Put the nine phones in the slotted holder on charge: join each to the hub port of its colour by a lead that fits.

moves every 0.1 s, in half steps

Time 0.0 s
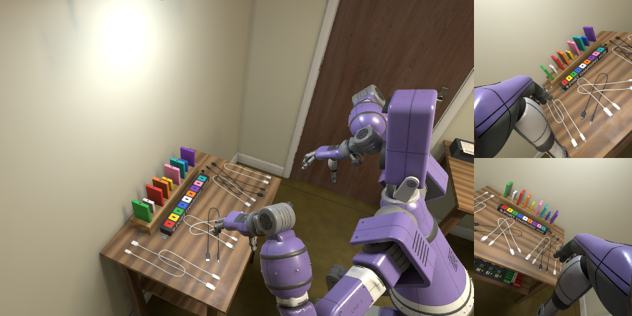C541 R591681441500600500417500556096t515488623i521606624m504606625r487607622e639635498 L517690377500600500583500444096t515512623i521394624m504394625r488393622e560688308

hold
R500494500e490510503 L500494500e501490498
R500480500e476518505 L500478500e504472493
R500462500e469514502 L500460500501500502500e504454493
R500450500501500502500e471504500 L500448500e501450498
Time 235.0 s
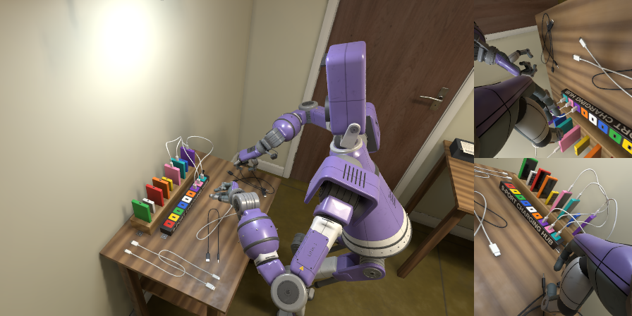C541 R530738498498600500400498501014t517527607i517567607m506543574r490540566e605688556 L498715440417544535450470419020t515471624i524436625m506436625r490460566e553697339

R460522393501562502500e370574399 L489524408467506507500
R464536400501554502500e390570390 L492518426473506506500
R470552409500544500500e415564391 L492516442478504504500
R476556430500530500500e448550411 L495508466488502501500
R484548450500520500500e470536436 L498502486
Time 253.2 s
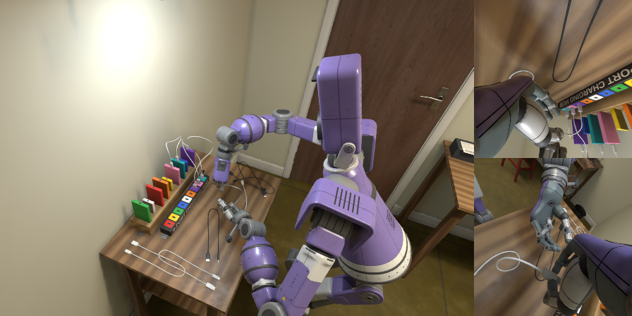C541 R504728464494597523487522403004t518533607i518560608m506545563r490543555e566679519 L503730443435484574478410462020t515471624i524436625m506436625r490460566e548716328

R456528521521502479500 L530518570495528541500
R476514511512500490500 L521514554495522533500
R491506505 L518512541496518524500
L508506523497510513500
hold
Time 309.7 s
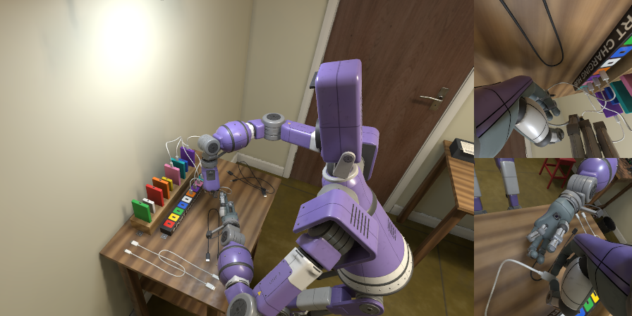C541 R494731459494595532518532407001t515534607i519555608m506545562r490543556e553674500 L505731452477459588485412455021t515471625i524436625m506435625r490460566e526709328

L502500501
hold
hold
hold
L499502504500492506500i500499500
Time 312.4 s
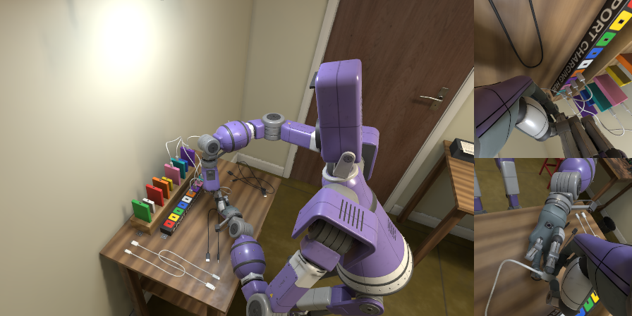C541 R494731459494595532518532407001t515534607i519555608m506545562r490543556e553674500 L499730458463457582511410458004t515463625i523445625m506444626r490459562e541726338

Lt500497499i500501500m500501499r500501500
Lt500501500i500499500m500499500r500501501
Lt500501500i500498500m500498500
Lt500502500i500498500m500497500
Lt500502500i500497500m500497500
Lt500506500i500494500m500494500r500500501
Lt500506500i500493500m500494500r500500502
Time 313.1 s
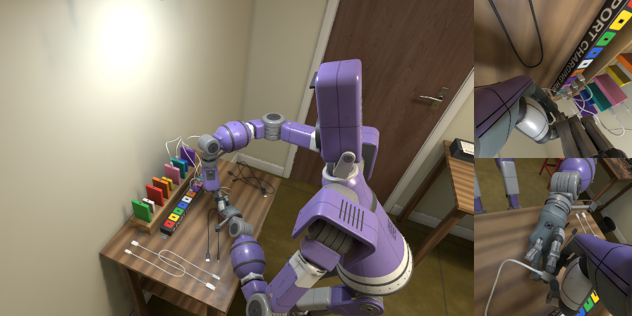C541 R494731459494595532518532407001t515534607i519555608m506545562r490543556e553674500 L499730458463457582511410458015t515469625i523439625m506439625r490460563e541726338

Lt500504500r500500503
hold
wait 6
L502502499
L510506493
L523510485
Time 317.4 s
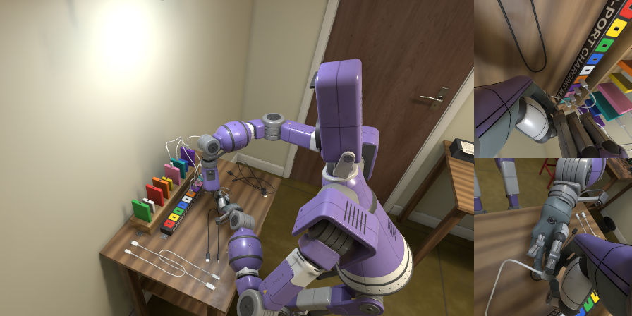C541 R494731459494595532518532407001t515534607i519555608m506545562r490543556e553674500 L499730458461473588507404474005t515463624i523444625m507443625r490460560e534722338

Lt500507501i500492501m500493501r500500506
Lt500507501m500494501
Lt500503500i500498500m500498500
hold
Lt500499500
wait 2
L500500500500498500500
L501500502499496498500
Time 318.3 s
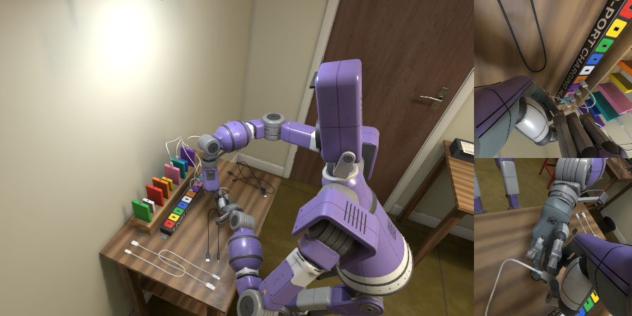C541 R494731459494595532518532407001t515534607i519555608m506545562r490543556e553674500 L499730458460473588507404474018t515470625i524437626m507436625r490460566e534722338

L501500502501494498500
L501500502501494498500
L501500502501494498500
L501498502499494498500
L501498502499494498500
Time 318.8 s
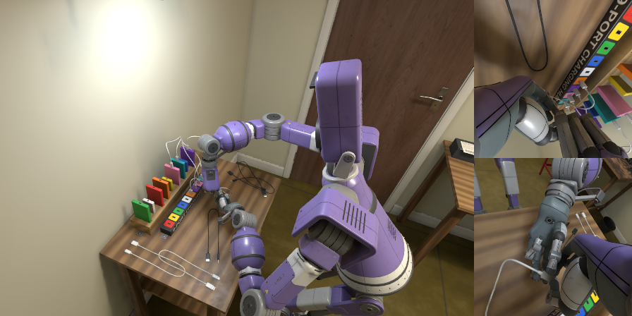C541 R494731459494595532518532407001t515534607i519555608m506545562r490543556e553674500 L499730458455474585506404473018t515470625i524437626m507436625r490460566e537724340

L501500504501494498500
L501500504501494498500
L501500502499494498500
L499498502499494498500
L501498502501494498500t500497500i500504500m500503500
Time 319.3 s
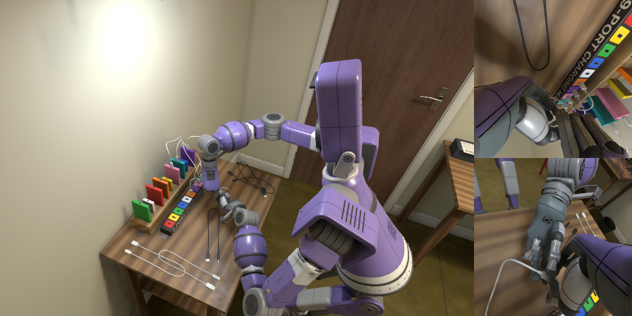C541 R494731459494595532518532407001t515534607i519555608m506545562r490543556e553674500 L499729459450474583506404474018t515470625i524437626m507436625r490460566e539726343

Lt500495500i500506500m500505500
Lt500495500i500506500m500505500
Lt500495500i500506500m500505500
Lt500495500i500501500m499500500
Lt500495498i499504498m499503498
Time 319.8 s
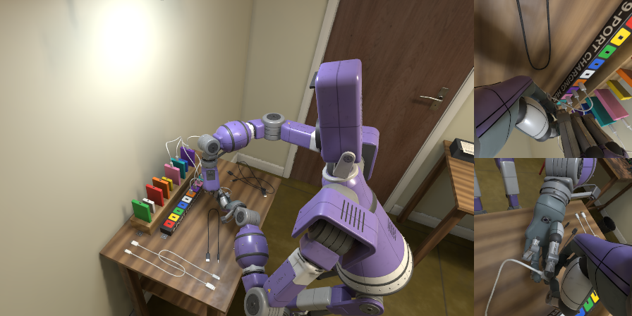C541 R494731459494595532518532407001t515534607i519555608m506545562r490543556e553674500 L499729459449474582505404473008t515465625i524443626m507441626r490460566e540727343

Lt501486495i498508497m499507497r500500497
Lt502479491i498512495m500512495
Lt503478491i498513495m500512495r500500497
Lt502482493i498511496m500510495r500500497
Lt501487495i498509497m499508496
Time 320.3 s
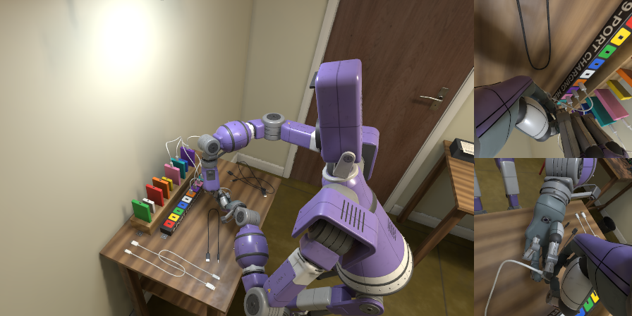C541 R494731459494595532518532407001t515535606i519556608m506545562r490543556e553674500 L499729459449474582505404473003t516461624i524444625m507442625r490460562e540727343

Lr500500497
Lt501486495r500499497
Rt501504498i501495497
Rt500501499i500498499 Lr500499497
Rt500499500i500501500
Rt500498500i500501500
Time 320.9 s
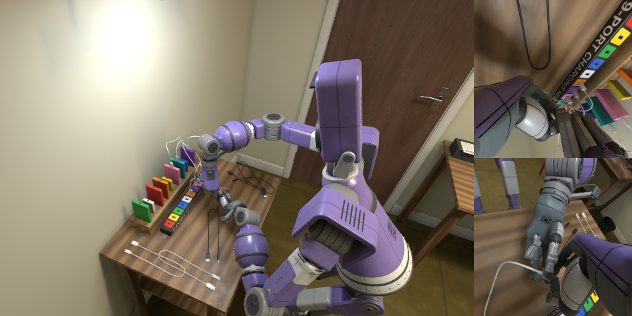C541 R494731459494595532518532407002t515535605i519558609m506545562r490543556e553674500 L499729459449474582505404473002t516461623i525444626m506443625r490458557e540727343

Rt500497500i500502499 Lt501487495i497510496r500499499
Rt500497500i500502499 Lt501486495
Rt500494501i499507500m500499502r500499502
Rt501494501i498508500m500499506r500499505
Rt502497501r500499505
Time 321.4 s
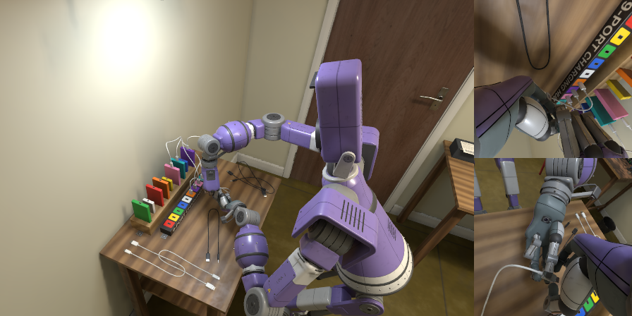C541 R494731459494595532518532407013t515527606i518565608m506544566r490542559e553674500 L499729459449474582506404473002t516460623i524444626m506443625r490457556e540727343

Rm500500506r500499506
Rm500500506r500499505
Rt501500500r500499504
R500498500m500500503
R495490495r500500501
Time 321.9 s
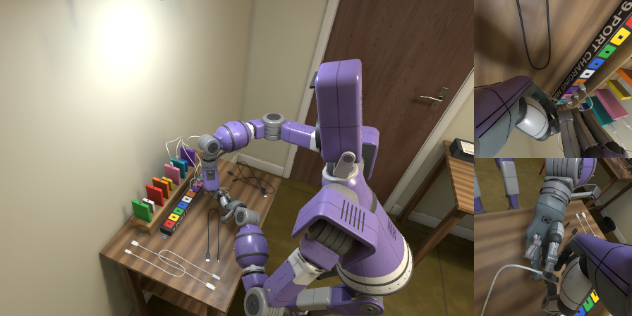C541 R494731459495595532518532407013t517527606i517567608m506544573r490540565e553674500 L499729459449474582506404473002t516460623i524444626m506443625r490457556e540727343

R490480494m500500501r500500501
R485468500
R484462509
R486460518
R489464520
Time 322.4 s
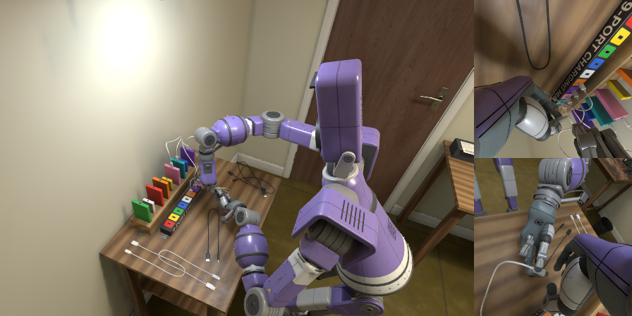C541 R491723461494595531518532407013t517527606i517567608m506544574r490540566e551670499 L499729459449474582506404473002t516460623i524444626m506443625r490457556e540727343

R492476515
hold
hold
hold
R512502513498508501500
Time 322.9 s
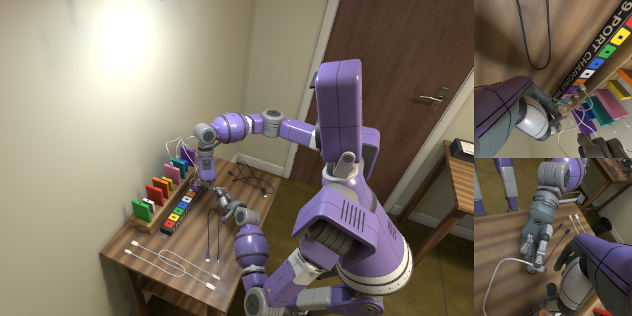C541 R490721462495595532517532407013t517527606i517567608m506544574r490540566e551669499 L499729459449474582506404473002t516460623i524444626m506443625r490457556e540727343

R525506530494516502500 L498500501501500498500
R541512551488528503500 L494494500506496492500
R555516563485536504500e580512579 L487488499512492482500
R565518575483542505500e603514585 L481480497519488472500
R570518580483544505500 L476474496525486464500
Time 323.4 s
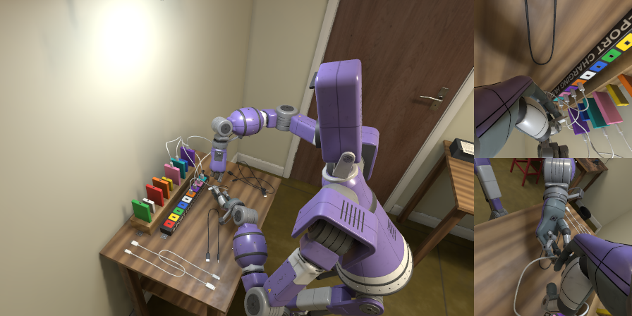C541 R503724476499598522489521403013t517527606i517567608m506544574r490540566e568672515 L496727458440474576494407464002t516460623i524444626m506443625r490457556e540728344

R571520582483546505500 L469470494532482458500
R574520585481548505500 L467468493533480453500
R573520583481548505500 L467468493533480453500e515512523
R573520583481548505500 L465466493535480453500e516514527
R567518577483544505500 L465468493535480453500e515512531
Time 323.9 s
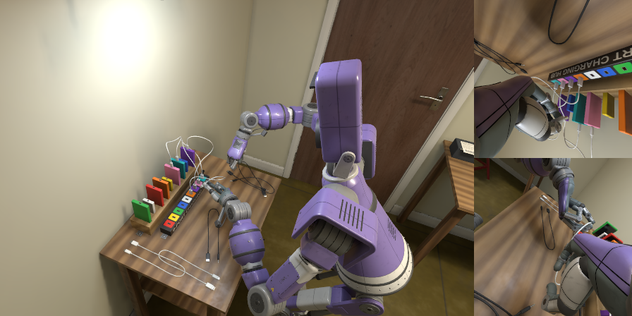C541 R522729497500600505449504414013t517527606i517567608m506544574r490540566e600675529 L486719456420483557468431435002t516460623i524444626m506443625r490457556e543730349

R561518570485538504500 L465466493533480453500e510510535
R549514557488530503500 L465466493533480453500e509510539
R534510540492522502500 L463466494533480453500e508510542
R518504520496512501500 L459466495535480453500e503506547
R507502509 L449468498535480453500
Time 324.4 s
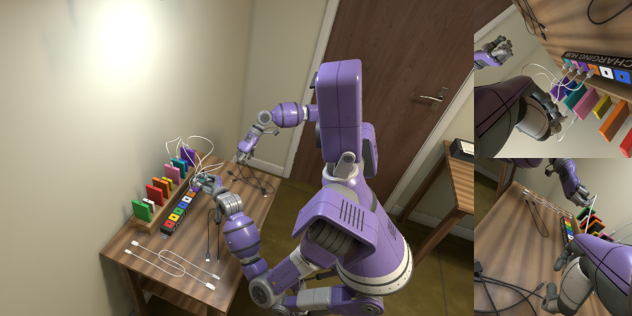C541 R531732508497600498432497427013t517527606i517567608m506544574r490540566e618672530 L476711454409505540460470414002t515460623i524444626m506443625r490457556e545732359

L431476507533480453500e469486544
L413484516531482454500e446470536
L394492523530482458500e432460532
L389500527527484463500t502484494i498511496m500509496e427452529
L399512526522488473500t502482492i498512495m499510495
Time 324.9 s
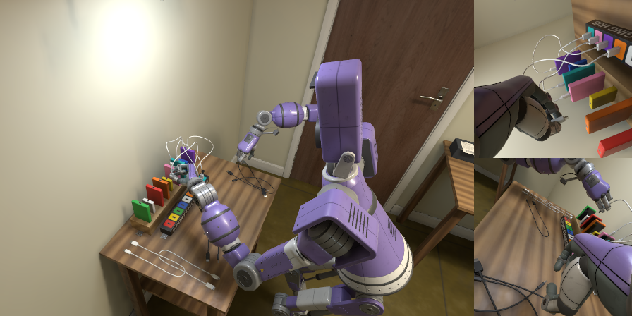C541 R531732508498600498432497426013t517527606i517567608m506544574r490540566e618672530 L452709458410530531470507405002t516460623i524444626m506443625r490457556e531725368

L421520522514494482500t502480491i497513495m499511495e451460518
L443526518506496490500i497513495e460466505
L458524512501498498500
L477518508
Lt501487495i498510496m500508496r500499499
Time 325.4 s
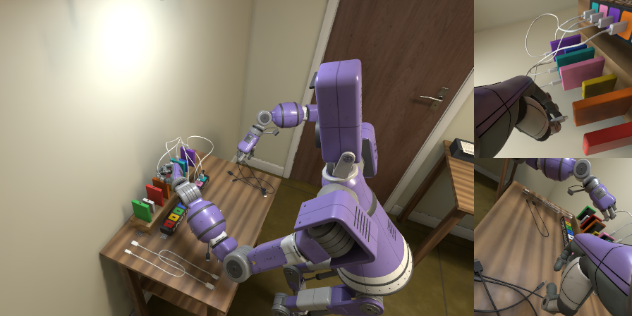C541 R531732508498600498432497426013t517527606i517567608m506544574r490540566e618672530 L440714462411534530473513405001t515459623i524444626m506443625r490457556e523717371

hold
hold
L499502498498504499500
L498502499496506495500
L497502497494508493500
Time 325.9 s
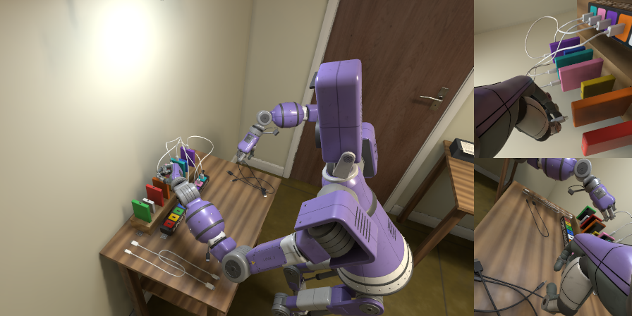C541 R531732508498600498432497426013t517527606i517567608m506544574r490540566e618672530 L440715462412536532471512405001t515460623i524444626m506443625r490456555e521716370

L498502499494508493500
L498504501
L500508500
L500510500
L500510500
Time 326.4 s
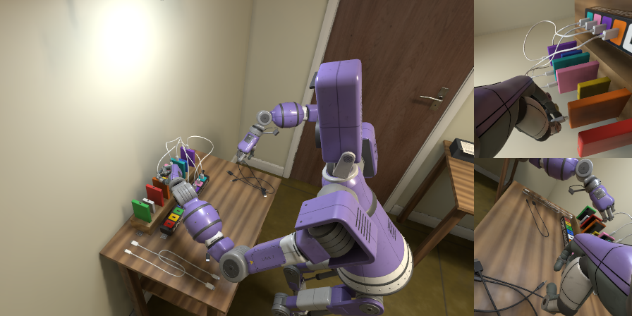C541 R531732508498600498432497426013t517527606i517567608m506544574r490540566e618672530 L440716462414539534468511406001t515460623i524444626m506443625r490456555e519714369

L498506501
L496502501
L498504501504500507500
L500506500506500515500
L505508496508500523500
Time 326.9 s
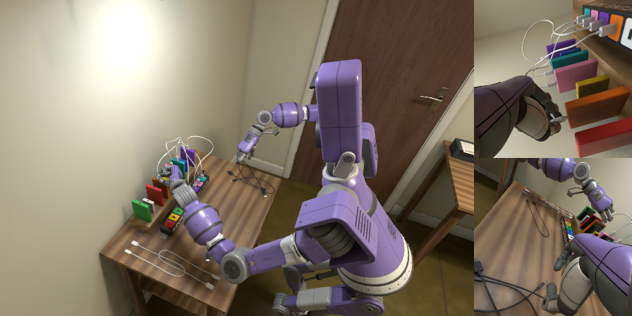C541 R531732508498600498432497426013t517527606i517567608m506544574r490540566e618672530 L440717462412532535467511406001t515460623i524444626m506442625r490456555e520715368

L507510496511500526500t502484494i498511496m500509496
L505510496507500519500t502482492m500511495
Lt503480491i497513495
L500506500501500502500m499512494
hold
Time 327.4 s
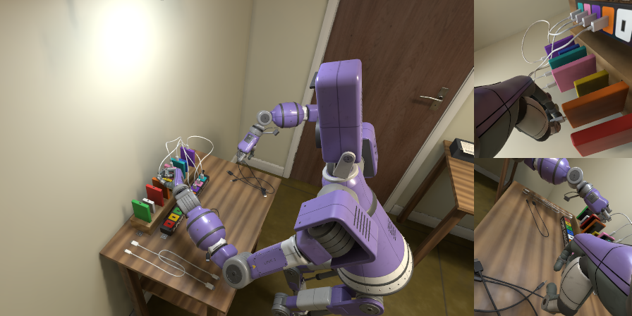C541 R531732508498600498432497426013t517527606i517567608m506544574r490540566e618672530 L441717461409521536466512407001t515459623i524444626m507442625r490456555e522718366

hold
L499502498
L500500500
hold
L500498500
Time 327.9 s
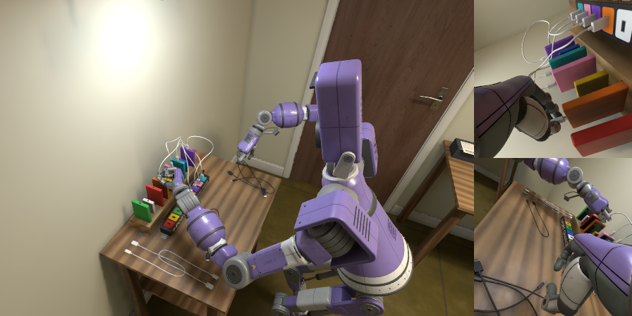C541 R531732508498600498432497426013t517527606i517567608m506544574r490540566e618672530 L441717461409521536466512407001t515459623i524444626m506442625r490456555e522718365

L498494499t502487495i498510496m500509496
L498488501
L498484501
L500484500
hold
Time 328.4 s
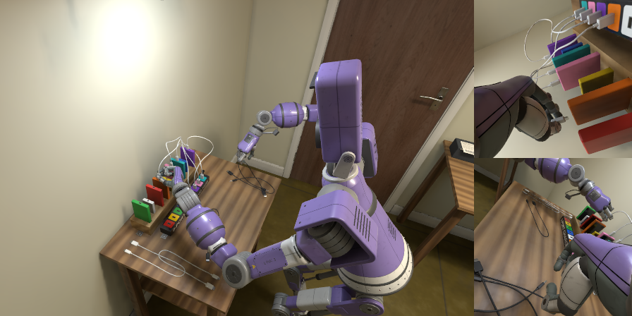C541 R531732508498600498432497426013t517527606i517567608m506544574r490540566e618672530 L441714461409521536466512407001t515460623i525444626m507442625r490456555e522717366

hold
hold
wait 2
L499500502501500489500
L497498505501498481500
L495498505502498477500
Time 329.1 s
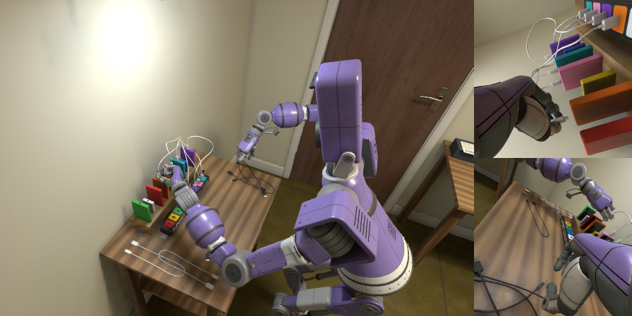C541 R531732508498600498432497426013t517527606i517567608m506544574r490540566e618672530 L440714462410526536467515407001t515460623i525444626m507442625r490456555e522717367

L497500505502498479500
L499504502500500485500
L500508500
L499508498
L498508501
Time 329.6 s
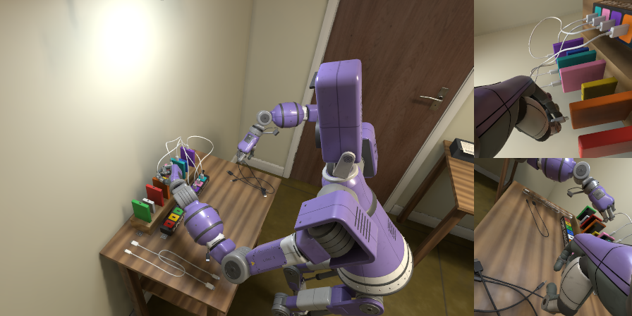C541 R531732508498600498432497426013t517527606i517567608m506544574r490540566e618672530 L440716462414536535469518407001t515460623i525444626m507442625r490456555e521716369

L498506501
L497504503501500502500
L498504501505500509500
L500506500507500517500
L505508496510500522500
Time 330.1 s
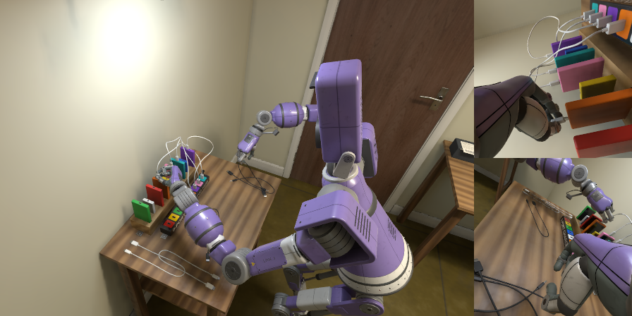C541 R531732508498600498432497426013t517527606i517567608m506544574r490540566e618672530 L440717462412529536468519407001t515460623i525445625m507442626r490456555e521717368

L507510496511500526500t502484494i497510496m499510495
L505510496t502482493i497511496m499511495
L501506498502498508500t503479491i497512495m499512494
Li497512495
L500504500500500500500
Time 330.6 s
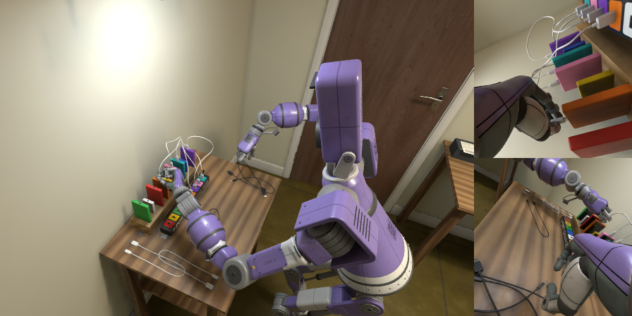C541 R531732508498600498432497426013t517527606i517567608m506544574r490540566e618672530 L441717462409517537466520408001t515460623i525445625m507442626r490456555e522718364

hold
hold
hold
L499504498501500498500t504476489i496514494m498515493r500500501
L499504498505502496500t505469484i495518492m498518491
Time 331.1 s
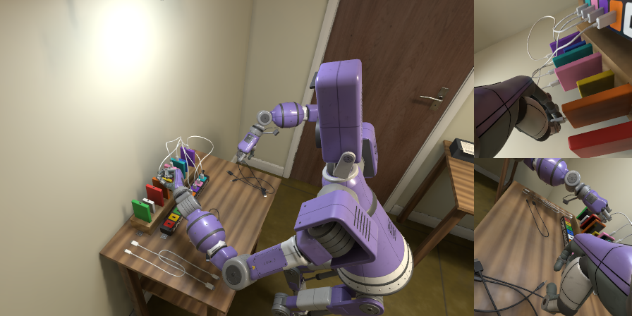C541 R531732508498600498432497426013t517527606i517567608m506544574r490540566e618672530 L441717461409517537466521408001t514459623i524445625m507442625r490456556e522717364

L499506498507502496500t505468483m498518490
L498508499509500495500i497519491m497518490
L499506504509502495500t506467482
L498508501507502496500
L494508493503500497500
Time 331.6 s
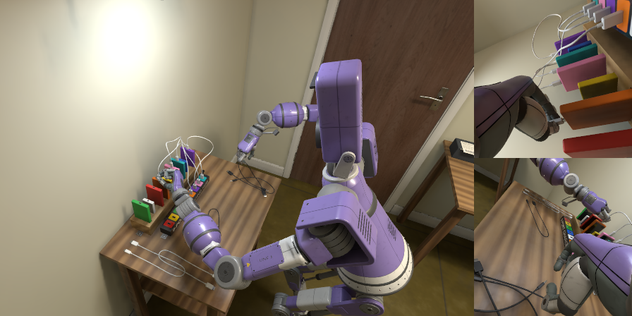C541 R531732508497600498432497426013t517527606i517567608m506544574r490540566e618672530 L440718461410516540466529410000t511459623i519445625m509443625r490456556e516710359

hold
hold
hold
L501504502t508469484i500518492m496517491
L502500499t506477490i501514494m497513494
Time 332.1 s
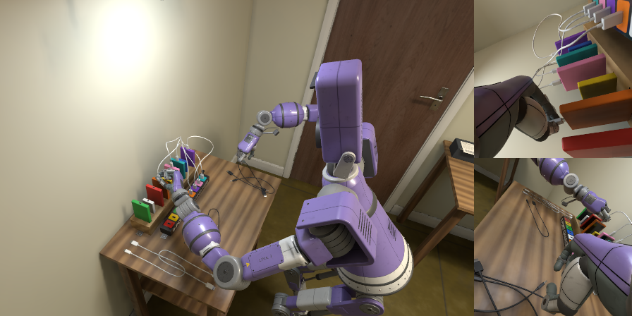C541 R531732508498600498432497426013t517527606i517567608m506544574r490540566e618672530 L440718461410517540466529410000t511459623i519445625m509443625r490456556e515709358

Lt502492497i501505498m499504498
Lt500501500i501500500m501500500
Li499499500m501499500
Lt500501500i499498500m501499500
Lt500501500i499498500m500498500
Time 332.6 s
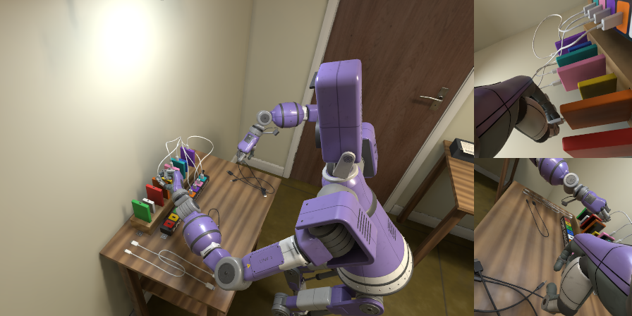C541 R531732508498600498432497426013t517527606i517567608m506544574r490540566e618672530 L440718461410517540466529410005t511462623i520443626m509440626r490456556e516711358

Lt500502500i499498500
Lt500502500i499498500
Lt501502500r500501501
Lt502502501i502498500m499500500r500502504
Lt503502501r500503507
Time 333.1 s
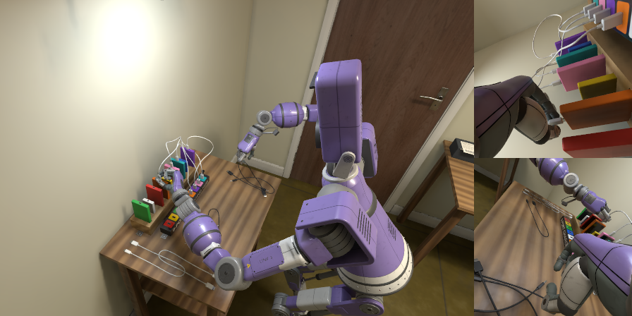C541 R531732508498600498432497426013t517527606i517567608m506544574r490540566e618672530 L441718461410517540466529410010t512465624i520442625m508439626r490458559e516711358

Li503498500r500502507
Lt502501500m499501499r500501505
Lt501501500i502499500r500500503
hold
hold
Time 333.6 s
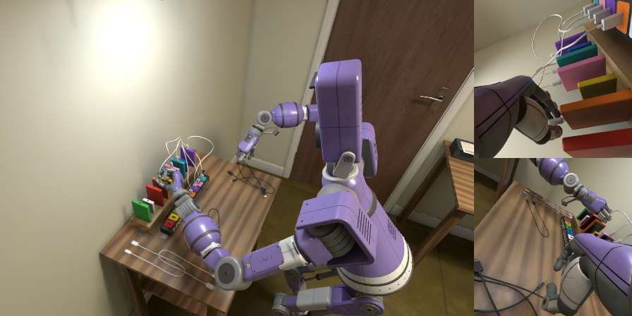C541 R531732508498600498432497426013t517527606i517567608m506544574r490540566e618672530 L441718461410517540466529410012t515466624i523440625m507440625r490460566e516711358

L503496503489502505500e533538528
L503496503477502508500
L502500501470502511500
L502494501464504512500
L502496501468504511500t500496500i500505500m499505500
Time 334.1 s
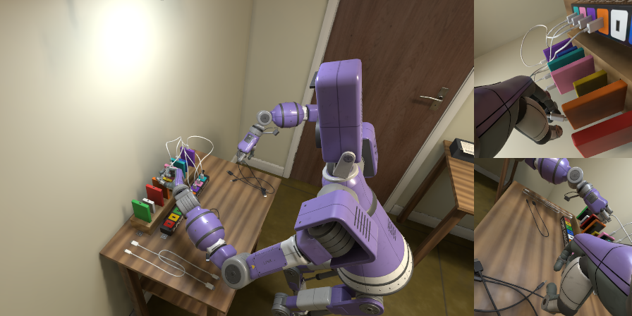C541 R531732508498600498432497426013t517527606i517567608m506544574r490540566e618672530 L441717462410519538462505408012t515466624i524440625m507440625r490460566e521717365

hold
L500500500494500502500t500496500i500504500m500505500
Lt500496500i500499499m500505500
Lt500496500m500504500
Lt500496500i500499500m500505500
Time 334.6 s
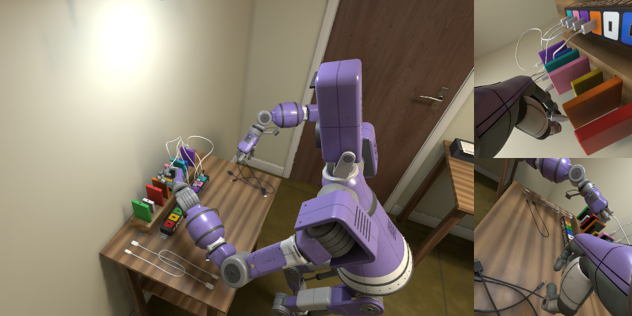C541 R531732508498600498432497426013t517527606i517567608m506544574r490540566e618672530 L441717462409519538462500408001t515460624i524441625m506448625r490459566e521716365

Lt500496500m500505500
Lt500495500m500505500
Lt500494500
Li500499500
Lt501492497i499505499m499506497
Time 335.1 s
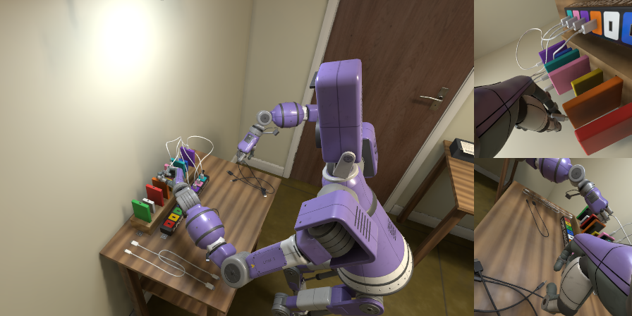C541 R531732508498600498432497426013t517527606i517567608m506544574r490540566e618672530 L441717462409519538462500408000t515458626i524440626m507450627r490459566e521716365

L506498498t501494497i499504499m499504497
L517496493t500505499i500497500m500494499
L527488484t500518500i501487500m500485499
L528476475t499523500i500484500m500481500
L530460465m500481500
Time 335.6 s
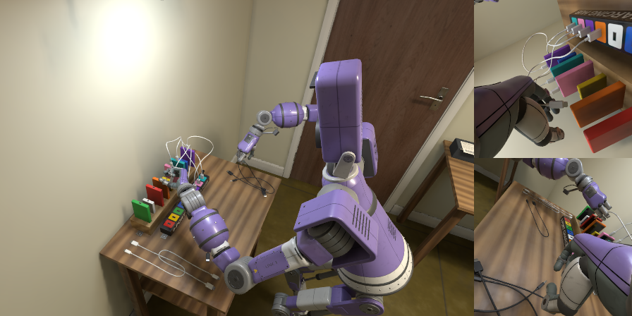C541 R531732508498600498432497426013t517527606i517567608m506544574r490540566e618672530 L447713458409519538462500408029t515475625i524429626m506434626r490459566e524719362

L536446450
L554442441e524518454
L570450437499498496500e535522453
L571474443499496488500e536522459
L558500446497494480500e531516464
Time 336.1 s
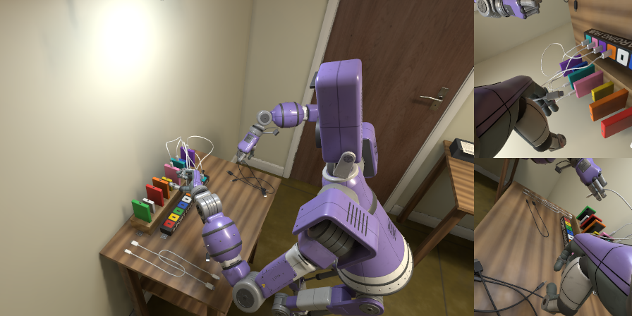C541 R531732508497600498432497426013t517527606i517567608m506544574r490540566e618672530 L462703444410524536463501407040t515481625i523426626m506425626r490459566e530723351

L539524454496494472500e525514472
L526536459495492468500
L520542461495492468500
L518544462495492468500
L518542462495492468500
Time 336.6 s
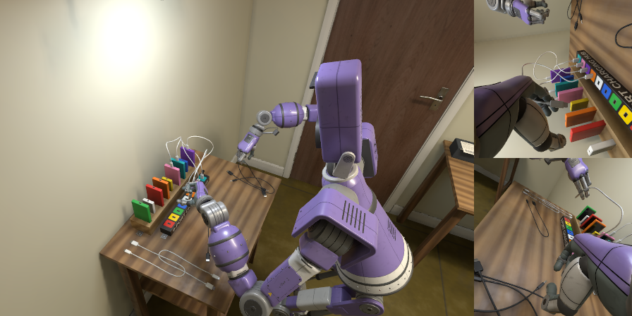C541 R531732508498600498432497426013t517527606i517567608m506544574r490540566e618672530 L469713433418549529471507405040t515481625i523426626m506425626r490459566e536725345

L517542464495492468500
L516540467493492469500
L512540470493492467500
L509534474496492470500
L509530479496494472500
